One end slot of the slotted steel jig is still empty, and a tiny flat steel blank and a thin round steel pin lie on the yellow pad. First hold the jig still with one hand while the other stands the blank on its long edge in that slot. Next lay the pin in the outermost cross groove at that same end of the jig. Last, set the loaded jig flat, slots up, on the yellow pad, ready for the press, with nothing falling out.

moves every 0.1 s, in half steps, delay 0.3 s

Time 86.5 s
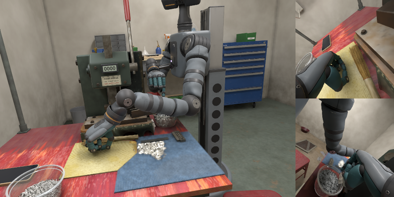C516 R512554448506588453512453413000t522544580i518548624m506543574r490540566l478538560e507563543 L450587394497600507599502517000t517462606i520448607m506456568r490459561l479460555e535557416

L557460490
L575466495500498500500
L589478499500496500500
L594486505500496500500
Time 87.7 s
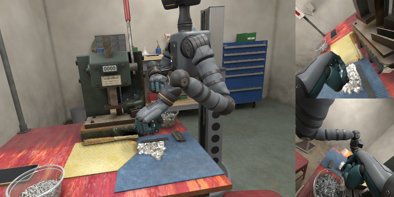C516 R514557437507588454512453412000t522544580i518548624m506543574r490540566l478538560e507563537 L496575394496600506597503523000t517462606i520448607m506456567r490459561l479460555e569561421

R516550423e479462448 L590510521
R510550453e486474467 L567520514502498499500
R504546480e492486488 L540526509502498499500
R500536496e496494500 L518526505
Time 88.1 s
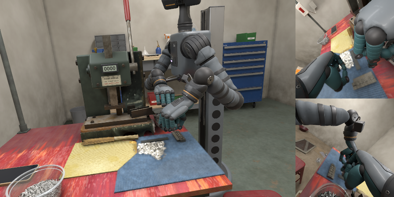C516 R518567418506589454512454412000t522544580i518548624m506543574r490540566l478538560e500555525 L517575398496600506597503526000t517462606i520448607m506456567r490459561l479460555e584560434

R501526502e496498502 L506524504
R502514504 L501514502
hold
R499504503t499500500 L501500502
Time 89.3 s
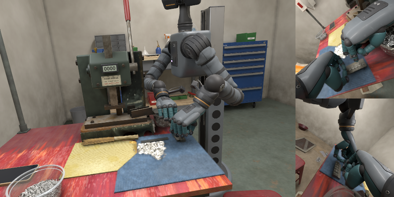C516 R519577413506588454512453412000t521544580i518548625m506543574r490540566l478538560e497551521 L524582400496600507596502526000t517462606i520448607m506456567r490459561l479460555e590560446

R497506486
R499510494503500501500
R501512502 Lt501497499i500503499r499499499
R502508504
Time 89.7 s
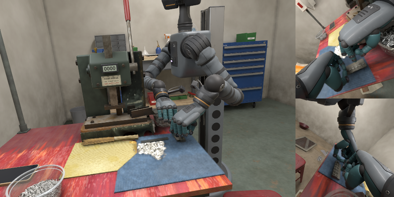C516 R518578411506590457512457411000t521544580i518548625m506543574r490540566l478538560e495547518 L524582400496600507596502526000t517462606i520448607m506456567r490459561l479460555e590560445

R499506503
hold
hold
hold
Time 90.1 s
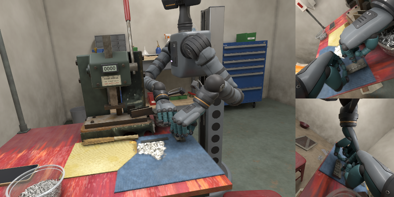C516 R518580411506590457512457411000t521544580i518548625m506543574r490540566l478538560e495547517 L524582400496600507596502526000t517463606i519448608m506456567r490458560l479460555e590560445

R503500501
hold
R501502502
hold
hold
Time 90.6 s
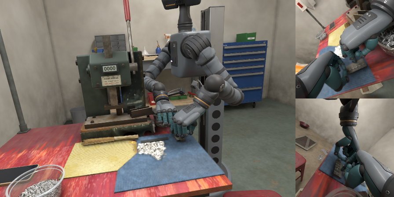C516 R518581411506590458512457411000t521544580i518548625m506543574r490540566l478538560e495547517 L524582400496600507596502526000t517463607i519448608m506456567r490458560l479460555e590560445

R501502502i499500500
hold
hold
hold
L498504501
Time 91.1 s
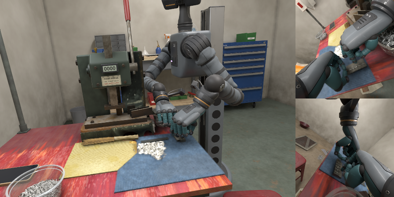C516 R518581411506590457512457411000t521544580i517548625m506543574r490540566l478538560e495547517 L524582400496600507596502526000t517463607i519448608m506456567r490458560l479460555e590560445

L494508501499498498500
R501502502 L495508503
L499506503
L501504502
L501504502
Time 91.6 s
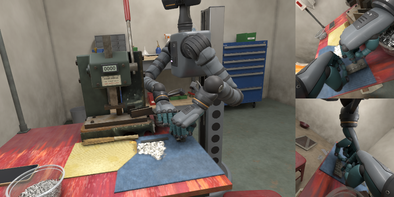C516 R518581411506590457512457411000t521544580i517548625m506543574r490540566l478538560e495547517 L523583400497600506596501527000t517463607i519448608m506456567r490458560l479460555e589560445

hold
hold
hold
Lt501498499i500501499
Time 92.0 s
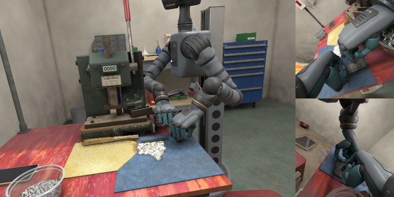C516 R518581411506590457512457411000t521544580i517548625m506543574r490540566l478538560e495547517 L523584400497600506596501527000t517463607i519448608m506456567r490458560l479460555e589561446

Lt500501500i500501500
Li500499500
Lt500502500i500498500
Lt500503500i500497500
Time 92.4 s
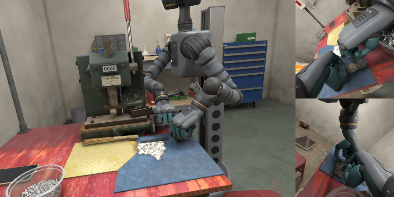C516 R518581411506590457512457411000t521544580i517548625m506543574r490540566l478538560e495547517 L523584400497600506596501527000t517463607i519448608m506456567r490458560l479460555e589561446

Lt500504500i500496500
Ri500501500 Lt500504500i499496500
Lt500502500i499495500m500500502r500500502l500500501
Ri500501500 Lt500499500m500500504r500501503l500501502
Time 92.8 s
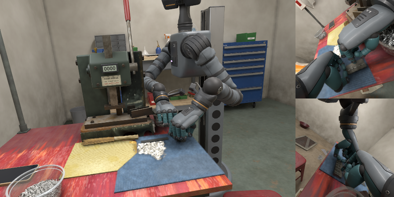C516 R518581411506590457512457411000t521544580i517548625m506543574r490540566l478538560e495547517 L523584400497600506596501527000t517465606i519446608m506456567r490458560l479460555e589561446

Ri499502501 Lm500500505r500502503l500501504
Lm500501503r500501503
Lm500500502
Lm500500502r500500502l501500501
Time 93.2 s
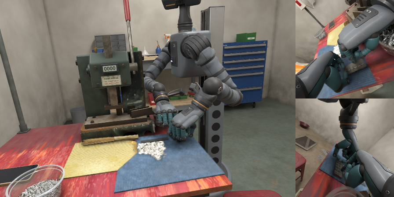C516 R518581411506590457512457411000t521544580i517547624m506543574r490540566l478538560e495547517 L523584400497600506596501527003t517467606i518441608m507457570r490459562l478460556e589561446

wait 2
Ri500499500 Lr500500501
hold
Ri499500500
Ri500501500
L501496502
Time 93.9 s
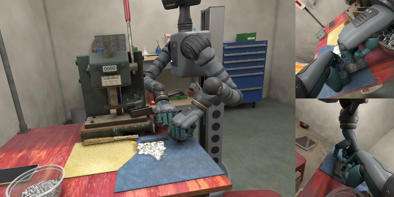C516 R518581411506590457512457411000t521544580i517548625m506543574r490540566l478538560e495547517 L523584400497600506596501527002t517466606i518440608m507457574r490460566l479461559e589561446

L501494502
Ri499502501 L498494501498500496500
Ri499501500 L494498501498500487500
Ri499502501 L491500500499500485500
Ri500501500 L496502500
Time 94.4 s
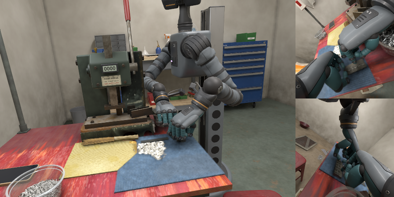C516 R518581411506590457512457411000t521544580i517547624m506543574r490540566l478538560e495547517 L523584400497600506596501527002t517466606i518440608m507457574r490460566l479461559e589561446

Ri500499500 L501502502499500498500
Ri500499500
L501500502
Ri500501500
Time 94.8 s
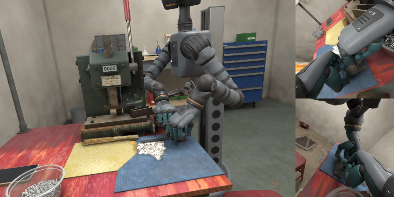C516 R518581411506590457512457411000t521544580i517548625m506543574r490540566l478538560e495547517 L522584400505600506596494527002t517466606i518440608m507457574r490460566l479461559e588560441

L501500502
hold
Ri499503501
L504500503e507494496
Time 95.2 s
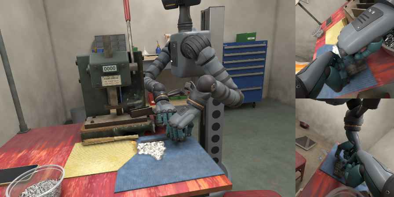C516 R518581411506590457512457411000t521544580i517548624m506543574r490540566l478538560e495547517 L522584400505600505596494527002t517466606i518440608m507457574r490460566l479461559e588560442

Le513488494
hold
R503502501i500501500 L501500502e510492493
Le509492496
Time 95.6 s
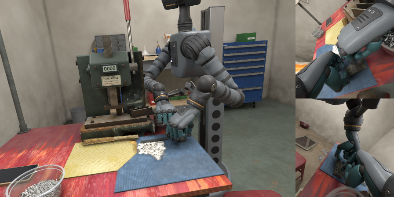C516 R518581411506590457512457411000t521544580i517549625m506543574r490540566l478538560e495547517 L522584400505600505596494527002t517466606i518440608m507457574r490460566l479461559e589560441

R503504501i500501500
L503500501
R502502504
hold
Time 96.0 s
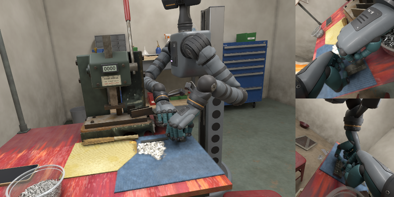C516 R518581411506590457512457411000t521544580i517547624m506543574r490540566l478538560e496547517 L522584400505600505596494527002t517466606i518440608m507457574r490460566l479461559e591558440

R501504502 L501500502
hold
Ri499503501
hold
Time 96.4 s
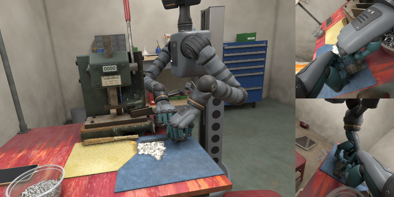C516 R518581411506590457512457411000t521544580i517547624m506543574r490540566l478538560e496547518 L523584400505600505596494527002t517466606i518440608m507457574r490460566l479461559e591558441

Ri499503501 Lt501501501
hold
L503496501
Ri500501500 L505494502
L505490502
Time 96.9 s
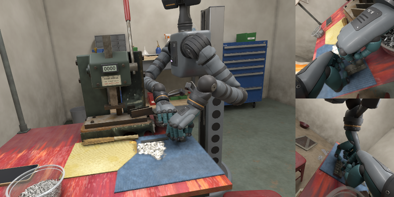C516 R518581411506590457512457411000t521544580i517549625m506543574r490540566l478538560e496547518 L523584400505600505596494527002t517466606i518440608m507457574r490460566l479461559e591558441

R501504502 L505492502t499500500
Ri499500500 L504494503
R501502502i500499500
R501504502
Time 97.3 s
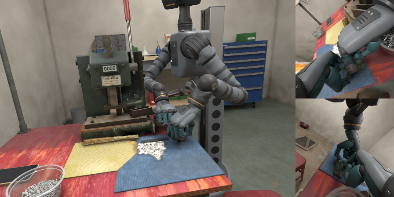C516 R518581411506590457512457411000t521544580i517550625m506543574r490540566l478538560e496547518 L523583400505600505596494527003t518466607i518440608m507457574r490460566l479461559e591558440

Ri499500500
Ri500499500 L498502501499500498500
L496506500
L496506500
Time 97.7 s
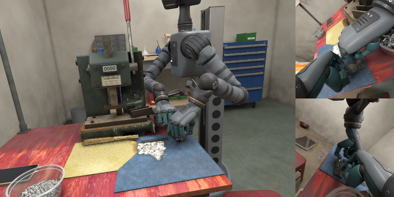C516 R518581411506590457512457411000t521544580i517549625m506543574r490540566l478538560e496547518 L523583400505600505596494527002t517466607i518440608m507457574r490460566l479461559e592557440

Ri500498499 L498504501
L501502502
L501502502
hold
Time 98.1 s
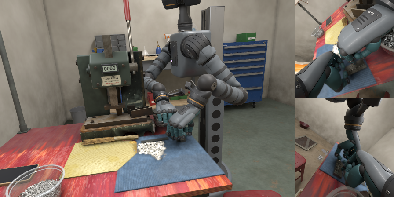C516 R518581411506590457512457411000t521544580i517549625m506543574r490540566l478538560e496547518 L523584400506600505596493527002t517466607i518440608m507457574r490460566l479461559e591558440

Ri500501500 L501500502
L501500502
hold
Ri500496499 L501500502
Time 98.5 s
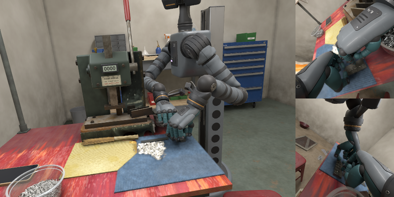C516 R518581411506590457512457411000t521544580i517549625m506543574r490540566l478538560e496547518 L523584400506600505596493527003t517466607i518440608m507457574r490460566l479461559e591558440

L501502502
Ri501495499
Ri500498499
Ri501496498 Lt501499500
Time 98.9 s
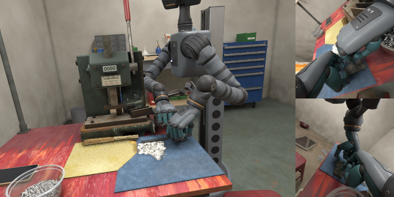C516 R518581411506590457512457411000t521544580i517550625m506543574r490540566l478538560e496547518 L523585400506600505596493527003t517466607i518440608m507457574r490460566l479461559e591558440

hold
Ri500497499
Ri500497499 L501500502
Ri500499500 L501496502
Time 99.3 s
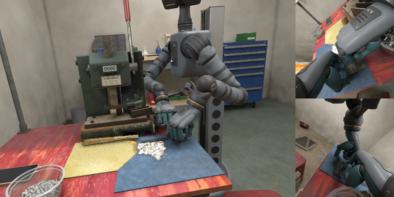C516 R518581411506590457512457411000t521544580i517547624m506543574r490540566l478538560e496547517 L523585400506600505596493527003t517466606i518440608m507457574r490460566l479461559e591558440

L503494501
Ri499500500 L507490501
L508490503
hold
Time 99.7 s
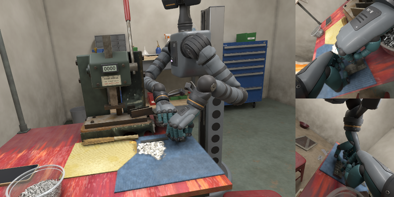C516 R518581411506590457512457411000t521544580i518546624m506543574r490540566l478538560e496547517 L523585400506600505596493527002t518466606i518440608m507457574r490460566l479461559e591558440

Ri500501500
hold
hold
R501496502 L500494500t500502500i500498500
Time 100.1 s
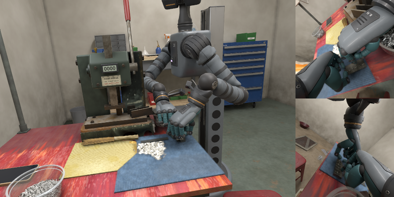C516 R518581411506590457512457411000t521544580i517547624m506543574r490540566l478538560e496547518 L524583400506600505596493527002t518465606i518440608m507457574r490460566l479461559e592557440

R501488502 L502488499
R501476502 L499478494
R502462504500498500500 L497470488500498500500
R500450513 L477466480501494502500
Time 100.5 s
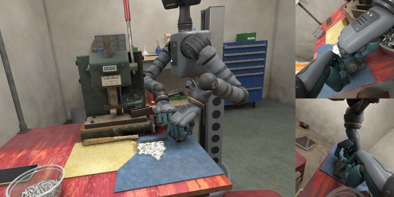C516 R518581411506590457512457411000t521544580i518546624m506543574r490540566l478538560e495547518 L524583400506600505596493527002t518466606i518440608m507457574r490460566l479461559e592557440

R499442525 L455466475499490503500
R494442547 L435474476500486504500
R489446570 L421484479500482504500
R488452581e461482561 L415494481498480505500
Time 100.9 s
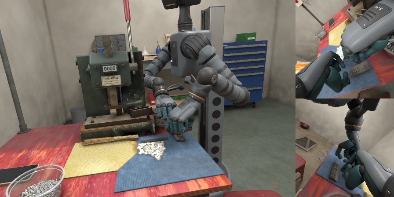C516 R518574412506590458513457410000t521544580i518545624m506543574r490540566l478538560e493544518 L521577397505600506595493529004t518467606i518438608m507457574r490460566l479461559e590557434

R488458586 L414502484499480507500
R487462588503500501500 L414510488499482507500
R487466584 L418516491499482507500e435512489
R491474569 L433516495498486505500
